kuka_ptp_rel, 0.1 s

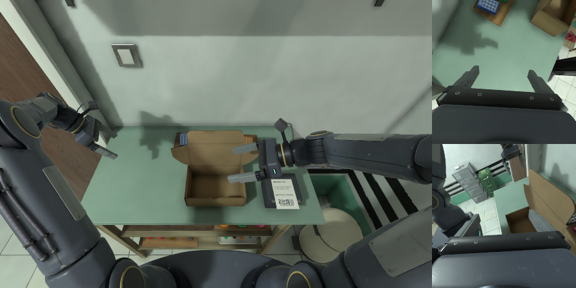R joints 8 14 3 124 57 59 65, 366 -54 261, 7 91 -40, 96 -17 -23, 110. L joints 18 38 -20 70 23 76 72, 518 385 160, 8 -49 -87, -93 -35 11, 110. Torso joints 536. Base. Head 0 50. Camera 50 1 726, 64 0 -77, 0 -100 0

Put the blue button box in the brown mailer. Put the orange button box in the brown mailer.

R: PTP_REL {A1 0.00, A2 0.00, A3 0.00, A4 0.05, A5 0.03, A6 -0.04, A7 -0.07}
L: PTP_REL {A1 -2.18, A2 3.25, A3 1.82, A4 -3.28, A5 -1.53, A6 -1.16, A7 2.44}
